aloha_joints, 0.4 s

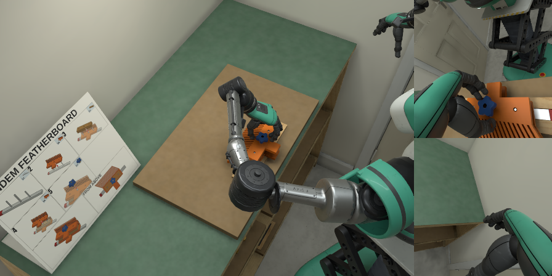R joints 107 71 -66 121 -104 96 -123, 478 -266 1087, -1 0 -100, 98 -18 -1, 96, tips 15 -12 123, 21 106 124, 4 106 125, -13 107 122, -28 104 102. L joints 125 60 -115 94 138 -87 -93, 452 239 959, 1 1 -100, 52 85 2, 44, tips 15 -16 124, 25 -77 125, 6 -74 125, -10 -41 59, -22 -40 53. Torso joints 197. Base. Camera -220 853 2109, 52 -32 -79, -52 -85 0
[2.190, 1.049, -2.006, 1.639, 2.409, -1.524, -1.624, 0.46, 0.015, -0.016, 0.124, 0.025, -0.077, 0.125, 0.006, -0.074, 0.125, -0.010, -0.041, 0.059, -0.022, -0.040, 0.053, 1.874, 1.231, -1.146, 2.113, -1.815, 1.684, -2.152, 1.00, 0.015, -0.012, 0.123, 0.021, 0.106, 0.124, 0.004, 0.106, 0.125, -0.013, 0.107, 0.122, -0.028, 0.104, 0.102, 0.197, 0.000, 0.000, 0.000]

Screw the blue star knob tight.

[2.329, 1.370, -2.075, 1.993, 2.098, -1.071, -0.729, 0.48, 0.015, -0.016, 0.124, 0.024, -0.077, 0.125, 0.007, -0.078, 0.126, -0.010, -0.041, 0.064, -0.022, -0.040, 0.058, 1.872, 1.233, -1.149, 2.116, -1.817, 1.680, -2.151, 1.00, 0.015, -0.012, 0.123, 0.021, 0.106, 0.124, 0.004, 0.106, 0.125, -0.013, 0.107, 0.122, -0.028, 0.104, 0.102, 0.198, 0.000, 0.000, 0.000]
